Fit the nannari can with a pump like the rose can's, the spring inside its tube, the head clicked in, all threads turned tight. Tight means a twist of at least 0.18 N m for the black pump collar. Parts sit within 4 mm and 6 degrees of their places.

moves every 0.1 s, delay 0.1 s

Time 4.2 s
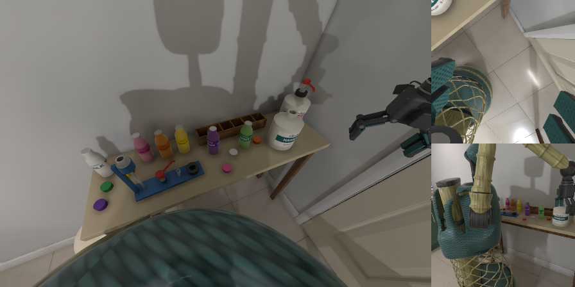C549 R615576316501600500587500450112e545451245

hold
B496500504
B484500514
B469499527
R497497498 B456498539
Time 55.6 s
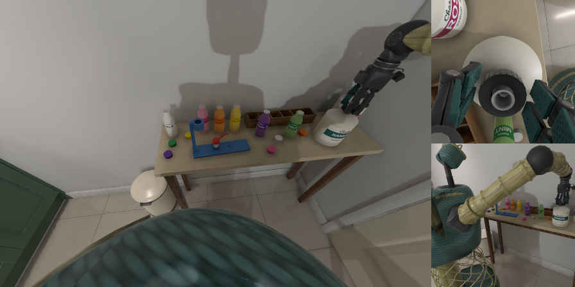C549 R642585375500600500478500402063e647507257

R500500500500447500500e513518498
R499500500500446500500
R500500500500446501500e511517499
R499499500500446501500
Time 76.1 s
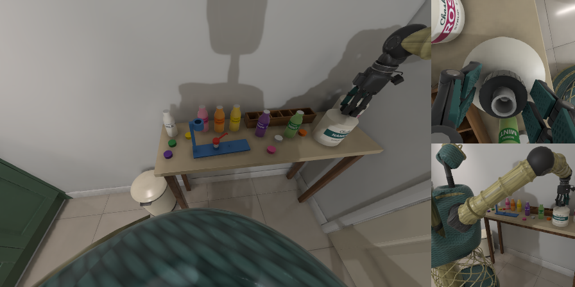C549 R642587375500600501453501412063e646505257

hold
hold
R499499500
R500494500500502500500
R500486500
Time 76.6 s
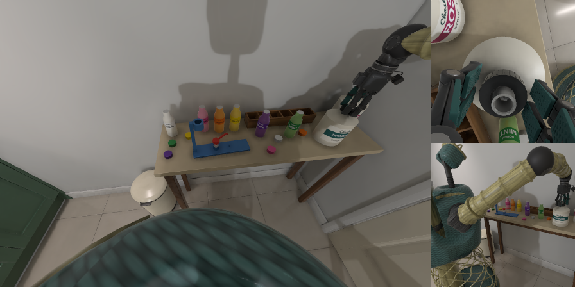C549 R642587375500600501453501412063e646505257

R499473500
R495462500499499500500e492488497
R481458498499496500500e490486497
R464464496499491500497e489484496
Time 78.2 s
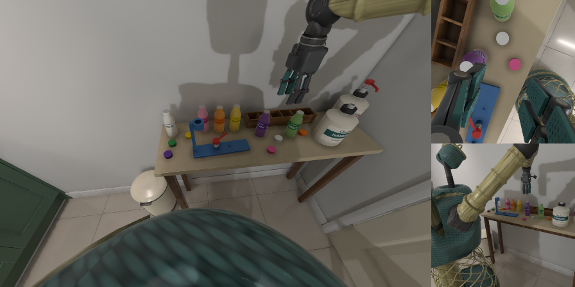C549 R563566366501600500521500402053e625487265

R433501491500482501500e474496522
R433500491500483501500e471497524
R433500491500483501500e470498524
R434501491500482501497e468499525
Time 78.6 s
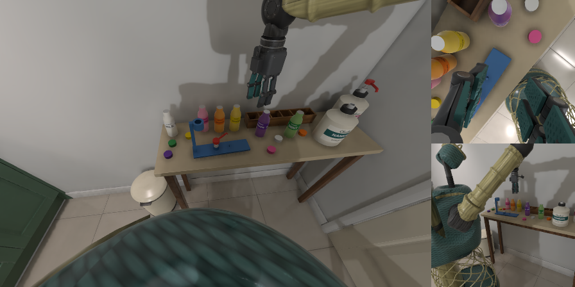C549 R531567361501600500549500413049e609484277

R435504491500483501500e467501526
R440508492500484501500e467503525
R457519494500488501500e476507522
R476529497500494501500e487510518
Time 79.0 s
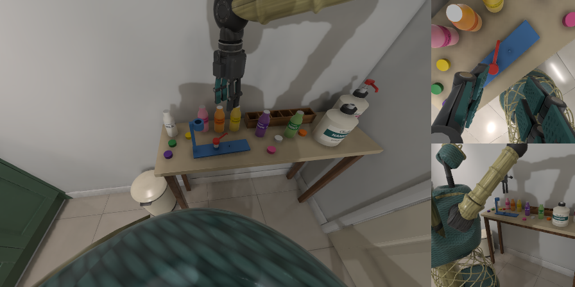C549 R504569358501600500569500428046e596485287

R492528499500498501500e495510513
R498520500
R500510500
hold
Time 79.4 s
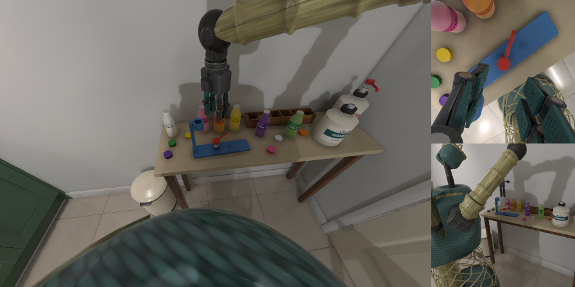C549 R500579358500600500571500430046e594488291

hold
hold
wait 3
R501500500
hold
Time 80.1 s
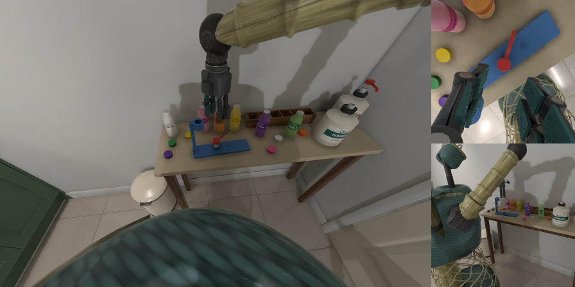C549 R501580358500600500571500430046e595488291

hold
hold
R500507500
R500517500
R500529500e499511511
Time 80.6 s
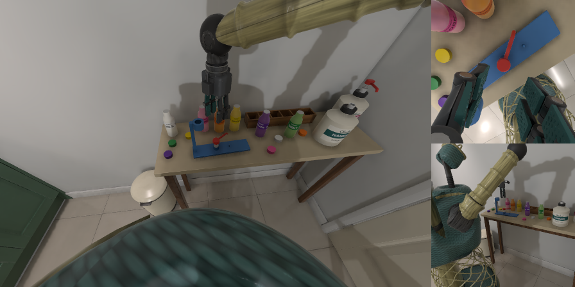C549 R501582358500600501571501430046e594489292

R500537500e499514514
R500542500e497515515
R500543499e495514515
R499538499e495513513
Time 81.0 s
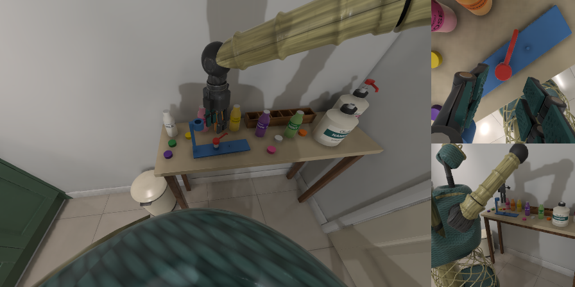C549 R501598358500600500571500430046e593495298

R500532500500500500500e496511511
R500525500e496509509
R500520500e497508507
R500515499e498506505
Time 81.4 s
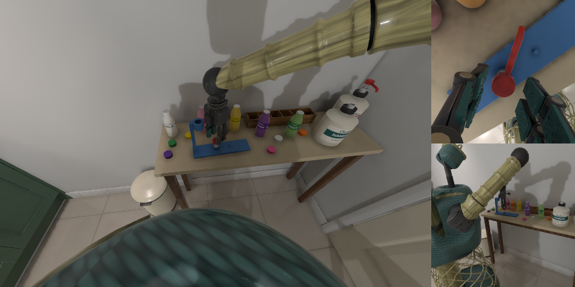C549 R501612358500600500572500430046e592499302

R500512499e498504504
R500506500
R500502500
hold
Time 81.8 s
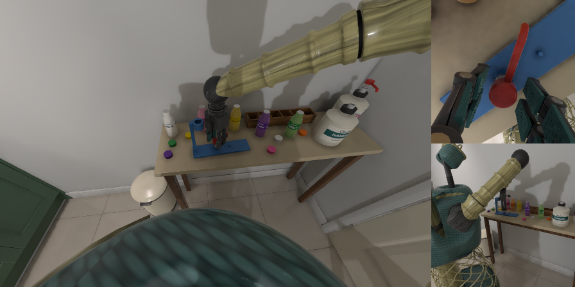C549 R501616358500600500572500430046e591500304

R500500500500500500460
R499500500500500500460
R499500500500500500460
R500499500500500500470
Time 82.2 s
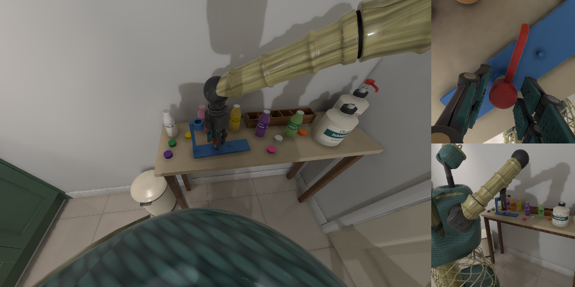C549 R501616358500600500572500430029e591500304

hold
R500500500
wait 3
R500492500
R500483500
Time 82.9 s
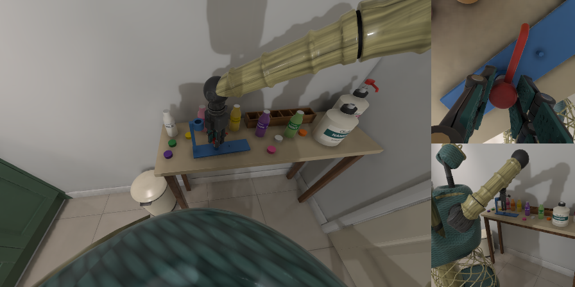C549 R501616358500600500572500430029e591500303

R500472500e505490490
R500464500e507489488
R500454500e507485485
R500448500e506483483
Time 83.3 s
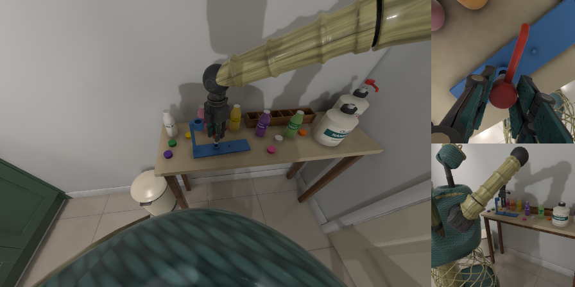C549 R501605358500600500571500430029e593496299

R499445500e504483482
R500446500e503484482
R500445500e502484483
R502445501500501500500e501484483
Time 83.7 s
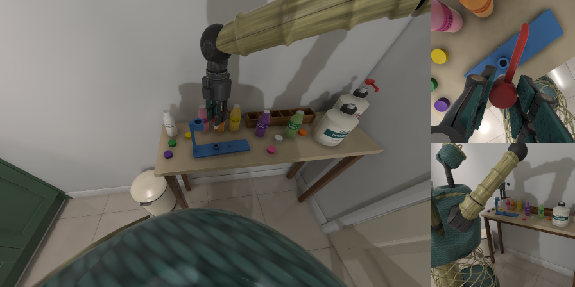C549 R501579358500600500571500430029e595487290

R510447502500505500500e504484481
R521453503499509500500e509485478
R534469505500515500500e515489478
R544487507500520499500e519493478
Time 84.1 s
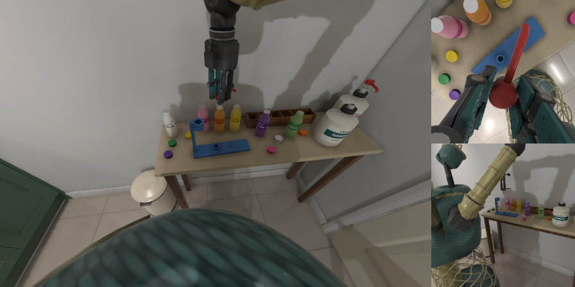C549 R507557358499600500564500423029e599481280

R548497507500522499500e520496479
R548499507500522500500e520496479
R548500506500522500500e518496480
R549500507500522499500e517497481
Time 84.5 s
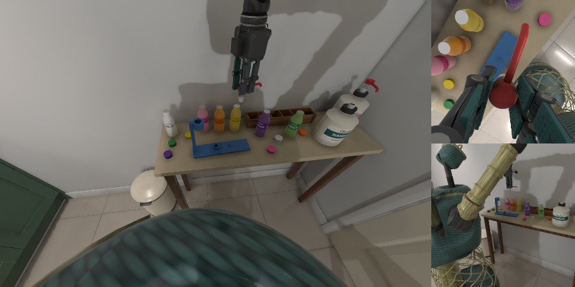C549 R528555361499600500536501407029e608479271

R549501507500522499500e516498482
R548500507500522499500e514498483
R548499507500522499500e513498484
R548500507500522499500e512499485
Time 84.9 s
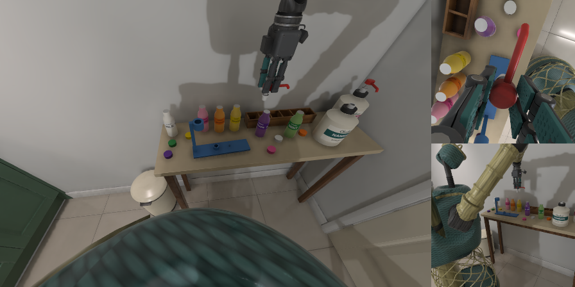C549 R549555364500600500504500400029e615479264

R548500507500522499500e511499486
R548500507500522499500e510500487
R548499507500522499500e509500488
R548500506500522500500e508500489
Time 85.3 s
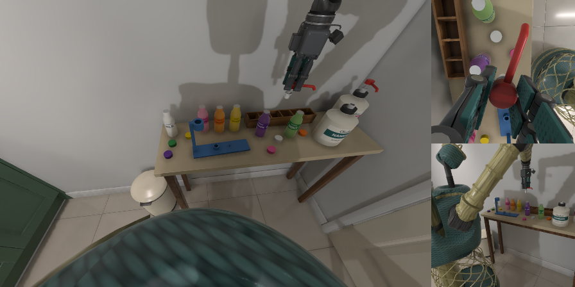C549 R570555367500600500471500404029e620479258

R548500507500522500500e508500491
R547500507500522499500e507501493
R548500507500522499500e506502494
R548500507500522499500e505502495
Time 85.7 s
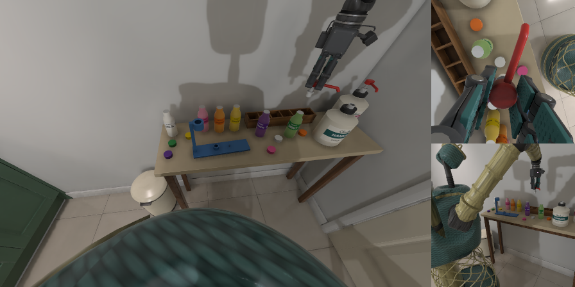C549 R591556369499600500441500419029e623480254

R548499507500522499500e505503497
R547500507500522499500e505503499
R547500507500522499500e504503500
R548500506500522499500e504504502
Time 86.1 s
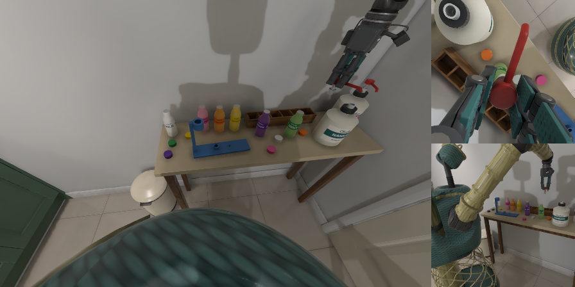C549 R612556372500600500417500444029e626481254

R547500506500522499500e501503504
R545501507500521499500e489495507
R538500506500518499500e478488510
R531498505500515499500e476488511
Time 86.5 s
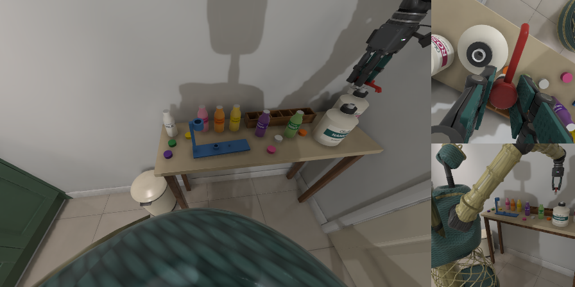C549 R633556374499600500404499473029e622480257

R522498503500510499500e481491510
R515499502500507499500e488495507
R507500501e494498503
Re498499501
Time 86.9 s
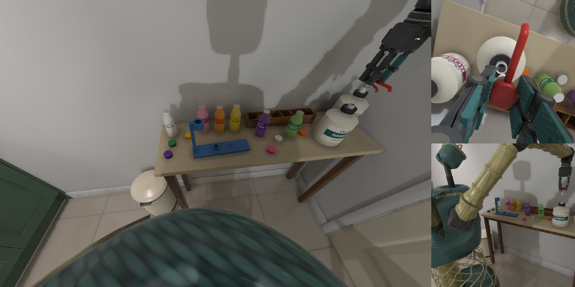C549 R642555375500600500401500487029e617478260

hold
hold
hold
hold
R499507500e494498503
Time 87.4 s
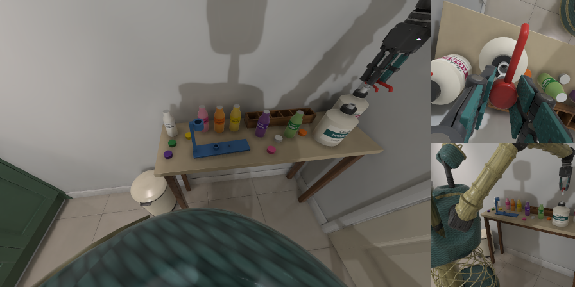C549 R642556375500600500401500487029e617478260

R499515500500499500500e489496506
R499522500e493499505
R500524499500499500500
R500521499
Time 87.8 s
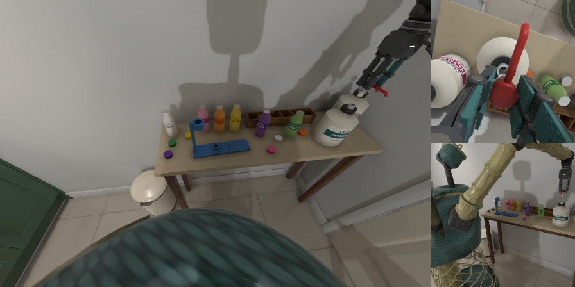C549 R642563375500600500401500486029e615478262

R500515500
R498511500
R499509500e496499503
R500506500e495498503
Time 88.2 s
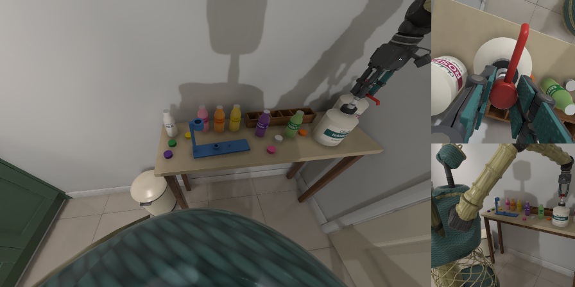C549 R642569375500600500401500485029e615478264

hold
hold
hold
R500503500
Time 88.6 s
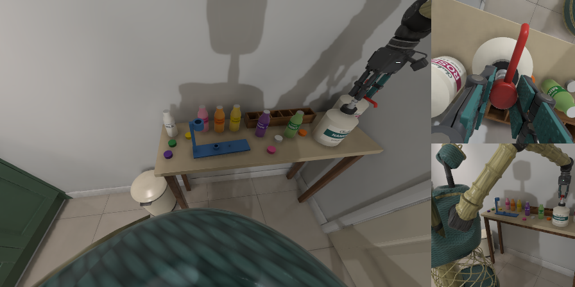C549 R642571375500600500401500485029e614478264

R500507500
R500509500
R500509500
R499509500
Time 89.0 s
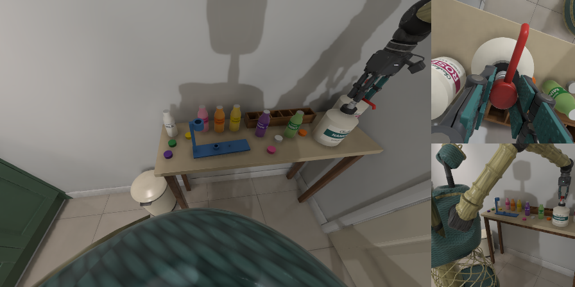C549 R642573375500600500401500485029e614479265

R500512500500499500500e495500505
R500515500e492500507
R500516500e493501508
R500517500e496502507
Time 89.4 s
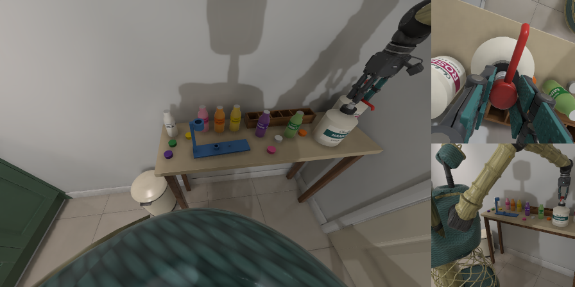C549 R642573376500600501401500485029e613478266

hold
hold
hold
R500511500
R500507500
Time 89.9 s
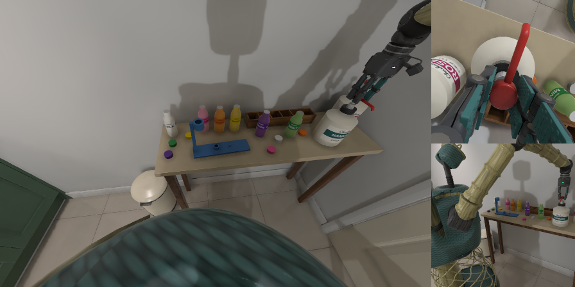C549 R642574375501600501401501484029e611477266

R500502500
R500498500
R500497501
hold
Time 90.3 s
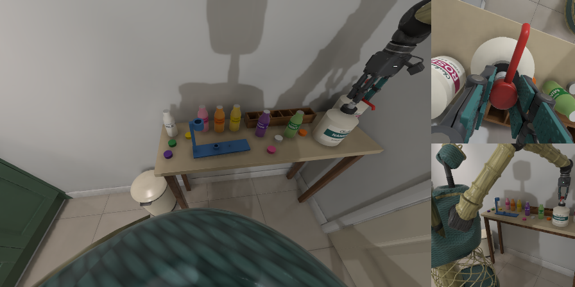C549 R642573375500600500401500484028e610477266

hold
R499499500
hold
R500499500
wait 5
R500500500500500500526
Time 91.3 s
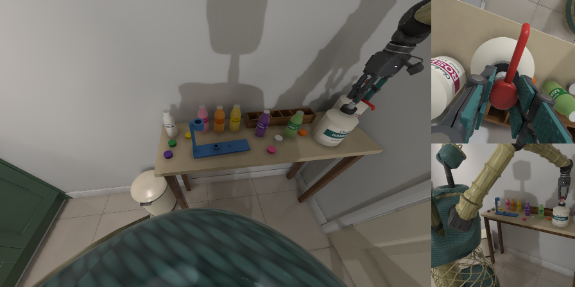C549 R642574375500600500401500484028e610477266

hold
hold
R499500500
hold
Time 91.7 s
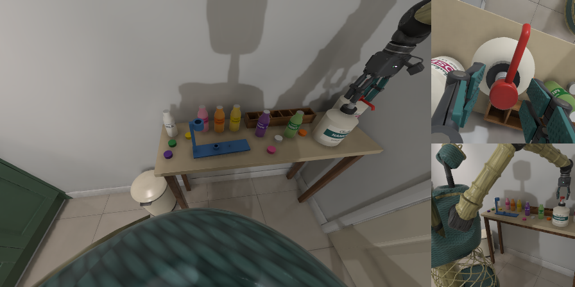C549 R642574375500600500401500484055e610477266

hold
R499498500
R500492500
R500485500
R500477500
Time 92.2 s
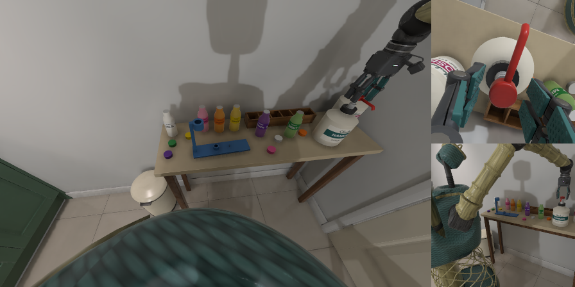C549 R642571375500600500401500484055e609476265

R499471500e497495494
R496468497e496492491
R493468493e494489488
R490470490
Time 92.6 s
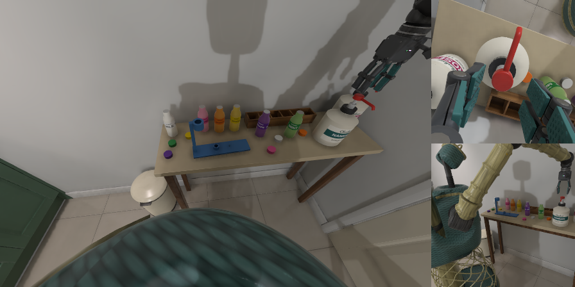C549 R641559374500600500401500484055e607472261

R489474490
R492480492
R495487494
R497494497
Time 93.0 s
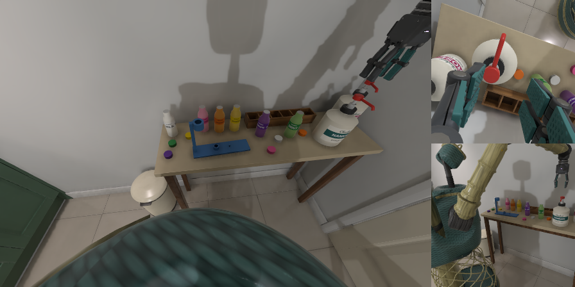C549 R637549370501600500401501484055e604468257

hold
hold
hold
hold
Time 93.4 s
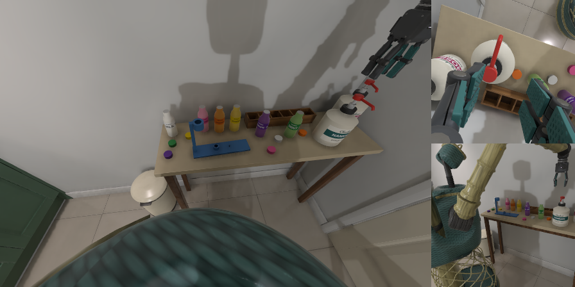C549 R636548370500600500401500484055e603468257

hold
hold
hold
hold
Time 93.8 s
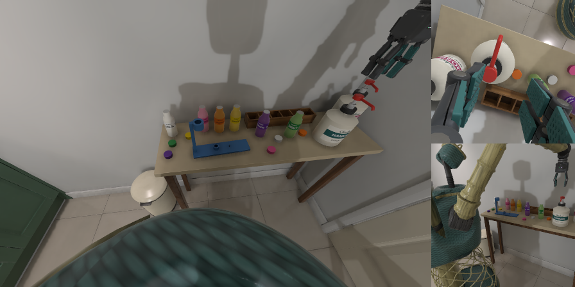C549 R636548370500600500401500484055e603468257

hold
hold
hold
hold
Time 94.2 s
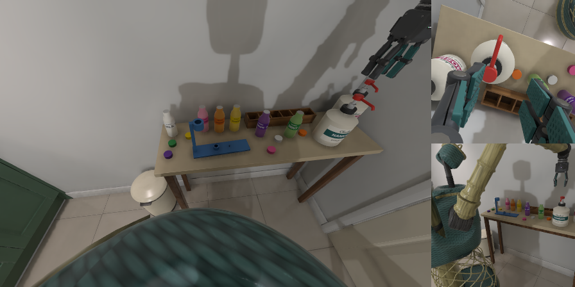C549 R636548370500600500401500484055e603468257

done
